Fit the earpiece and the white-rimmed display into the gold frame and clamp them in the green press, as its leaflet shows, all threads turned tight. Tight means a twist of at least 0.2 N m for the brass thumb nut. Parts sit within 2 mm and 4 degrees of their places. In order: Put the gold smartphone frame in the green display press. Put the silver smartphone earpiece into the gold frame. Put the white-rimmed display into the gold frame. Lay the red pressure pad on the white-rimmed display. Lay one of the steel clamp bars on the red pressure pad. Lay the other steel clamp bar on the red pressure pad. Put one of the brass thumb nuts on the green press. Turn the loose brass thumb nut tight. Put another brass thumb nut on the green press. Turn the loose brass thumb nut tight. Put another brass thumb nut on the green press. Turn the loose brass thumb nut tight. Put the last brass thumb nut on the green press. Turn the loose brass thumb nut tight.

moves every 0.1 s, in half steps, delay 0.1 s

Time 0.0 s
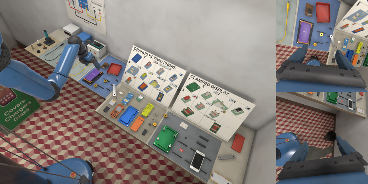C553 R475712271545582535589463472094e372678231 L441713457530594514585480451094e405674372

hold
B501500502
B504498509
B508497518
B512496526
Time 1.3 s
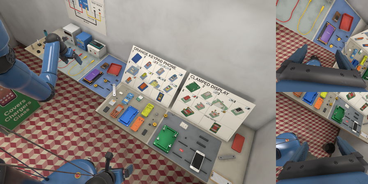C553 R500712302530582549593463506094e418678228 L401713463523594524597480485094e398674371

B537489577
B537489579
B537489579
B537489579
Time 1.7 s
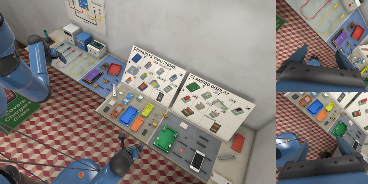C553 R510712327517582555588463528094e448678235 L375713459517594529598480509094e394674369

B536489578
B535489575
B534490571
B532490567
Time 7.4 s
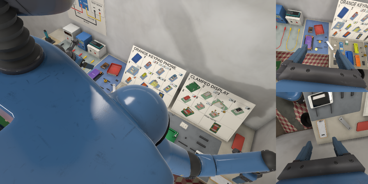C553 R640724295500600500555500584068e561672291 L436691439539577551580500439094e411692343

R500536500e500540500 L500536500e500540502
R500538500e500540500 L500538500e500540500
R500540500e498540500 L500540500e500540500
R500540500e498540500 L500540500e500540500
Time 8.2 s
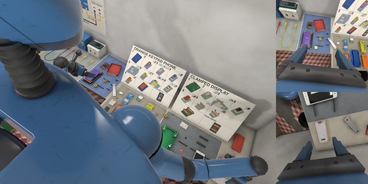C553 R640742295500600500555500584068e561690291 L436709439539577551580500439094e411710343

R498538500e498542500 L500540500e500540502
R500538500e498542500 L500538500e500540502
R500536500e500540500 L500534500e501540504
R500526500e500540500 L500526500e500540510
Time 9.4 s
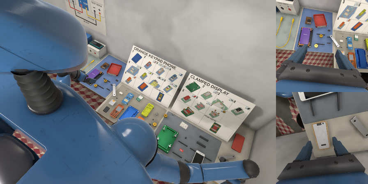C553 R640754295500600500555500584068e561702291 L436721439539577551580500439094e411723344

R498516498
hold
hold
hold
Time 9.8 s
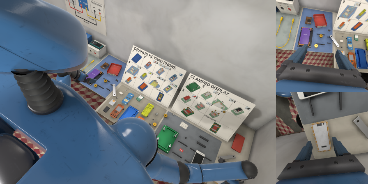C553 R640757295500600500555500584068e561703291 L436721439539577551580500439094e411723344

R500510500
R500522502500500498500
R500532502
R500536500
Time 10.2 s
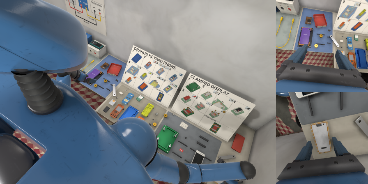C553 R640761295500600500555500584068e560703291 L436721439539577551580500439094e412723344

R500526500
R500512500
R500504500
hold
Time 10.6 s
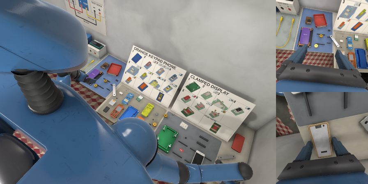C553 R640765295500600500555500584068e560703291 L436721439539577551580500439094e412723344

hold
R500500500500500500478
hold
hold
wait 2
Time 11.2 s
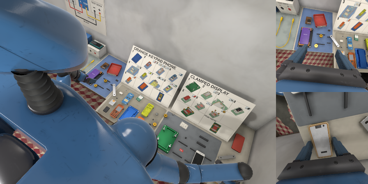C553 R640765295500600500555500584059e560703291 L436721439539577551580500439094e412723344

hold
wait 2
R500488498
R500474498
R500456500
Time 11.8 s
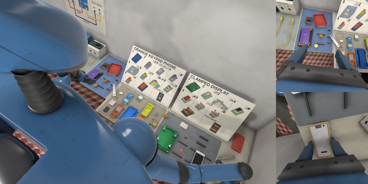C553 R640763295501600500555500584059e560703291 L436721439539577551580500439094e412723344

R500442500
R500436500
R498440500
R498454500
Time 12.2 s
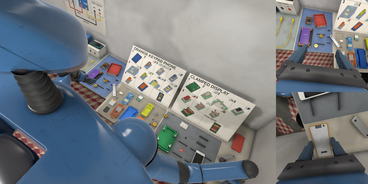C553 R640751295501600500555500584059e561702291 L436721439539577551580500439094e412723344

R500468500
R502484500
hold
hold
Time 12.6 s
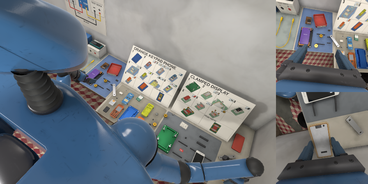C553 R640745295500600500555500584059e562702291 L436721439539577551580500439094e412723344

hold
B500505500
B501513500
B502522499
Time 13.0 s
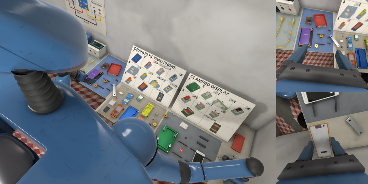C553 R639746296500600500555500584059e560702292 L435720440539577551580500439094e409723346

B502530499
B503539499
B504546499
B504551498
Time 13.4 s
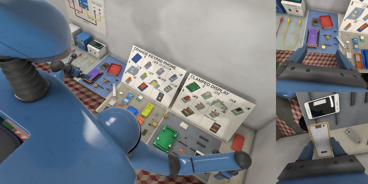C553 R625745305500600500555500584059e546702302 L421721450539577551579500439094e396723356

B504556498
R498498500 B505561498
B505564498
B505565497
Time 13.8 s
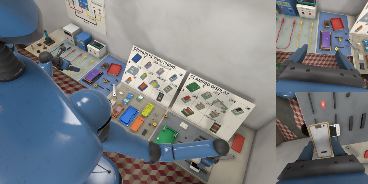C553 R603745320500600500555500583059e524702317 L400721466540577551579500439094e374723371

B505565497
B505565498
B505563498
B505559498
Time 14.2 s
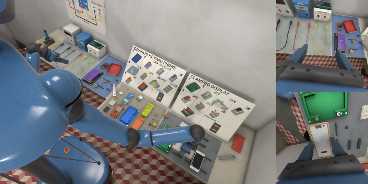C553 R579745336501600500556500583059e500702333 L378721483540577550578500438094e351723389

B504555498
B504550498
B504543498
B503535499
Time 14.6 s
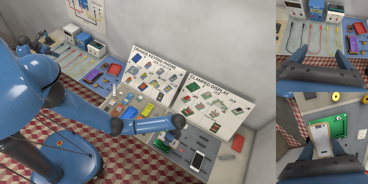C553 R561745348501600500557500582059e482702346 L360721497541577550578499437094e334723403

B502527499
B501518500
B500509500
hold
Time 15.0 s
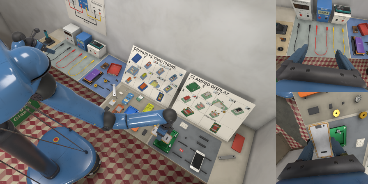C553 R553745354501600500557500582059e475702351 L353721502541577550578499437094e326723408

hold
hold
hold
hold
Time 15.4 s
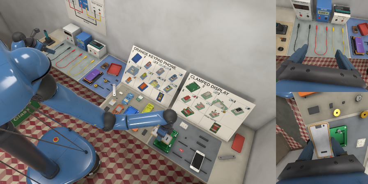C553 R554745353500600500557500582059e475702351 L354721502540577550578500437094e327723408

hold
hold
hold
R506498499500516500500
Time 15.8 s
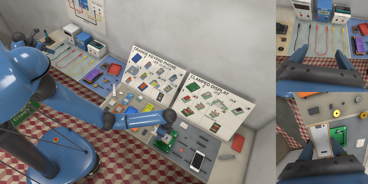C553 R554745353501600500557500582059e475702351 L354721502540577550578500437094e326723408

R511498502500536500500
R515498506500558500500
R519502505500578500500
R523504504500586500500
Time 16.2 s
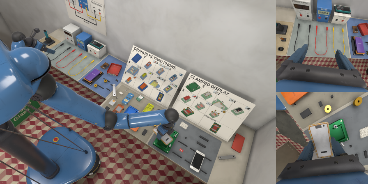C553 R557745354500600500586500551059e478699351 L354721502540577550578500437094e326723408

R523506504500586500500
R523506504500586498500
R521510505500588498500
R523512506500588498500
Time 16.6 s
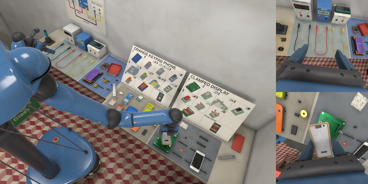C553 R562747355500600499599500486059e483695352 L354721502540577550578500437094e327723408

R521516505500580500500
R512528502500552500500
R506540501500522498500
R500536500
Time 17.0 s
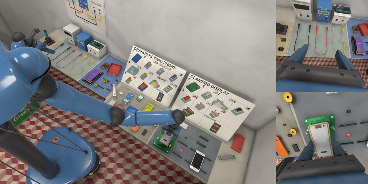C553 R566754356500600499585500447059e486691352 L354721502540577550578500437094e326723408

R498522500
R498512500500500500500
R500504500
hold
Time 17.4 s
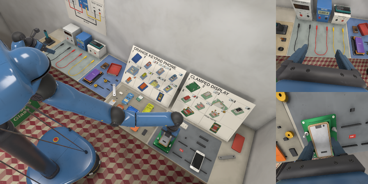C553 R566757356500600499585500447059e486691352 L354721502540577550578500437094e326723408

hold
R500500498502502500500
R500502498
R500508498
R500512498
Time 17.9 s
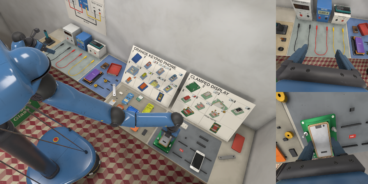C553 R566758355500600500584500446059e486691352 L354721502540577550578500437094e326723408

R500512500
R500512500
R500510500
R500506500
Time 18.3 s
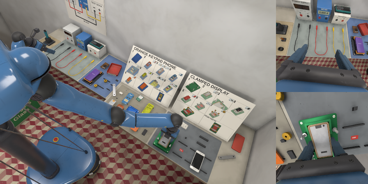C553 R566761355500600500584500446059e486691352 L354721502540577550578500437094e326723408

R500502500
hold
hold
R500502500500502500510
R500502500500502500508
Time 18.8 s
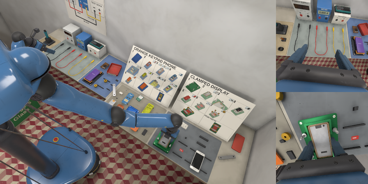C553 R566761355500600500584500446059e487690352 L354721502540577550578500437094e326723408

hold
hold
hold
hold
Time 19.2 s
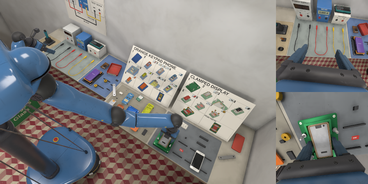C553 R566761355500600500584500445067e487690352 L354721502540577550578500437094e326723408

R500494500
R500482500
R498460502
R495436505502500500500
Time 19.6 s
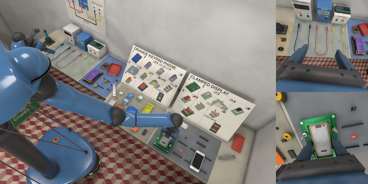C553 R566757356500600500584500445067e486692352 L354721502540577550578500437094e326723408

R480438528506498497494
R456460564511496494500
R438480589517496491489
R431488596518496489500
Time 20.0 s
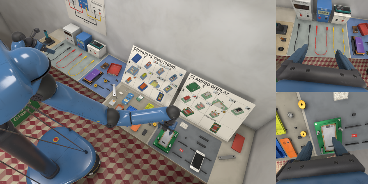C553 R557747368505600508585500447067e476701355 L354721502540577550578500437094e326723408

R429492599519496491484
R431494600519496491500
R431496600519494491497
R429498601519494491500
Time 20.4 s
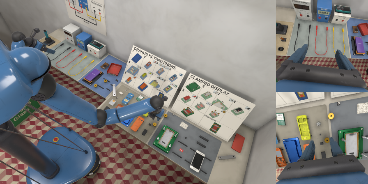C553 R542745390513597522587500450048e460711359 L354721502540577550578500437094e326723408

R431498598521496491500
R431500598521496491500
R429502599521496491497
R431502598519496491500
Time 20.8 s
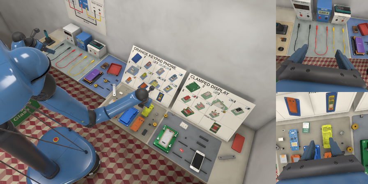C553 R526745412519591536588500453045e445717361 L354721502540577550578500437094e326723408

R431504596519496491500
R431508596521494491500
R431510596521494491500
R433514596521496491500
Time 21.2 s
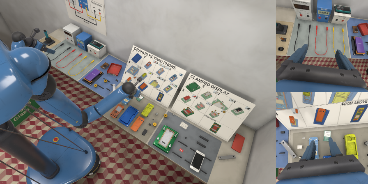C553 R511747434524583550590500456045e434720360 L354721502540577550578500437094e326723408

R439520585519496493500
R450526569515496493500
R465526546510498496500
R482522525506498499500
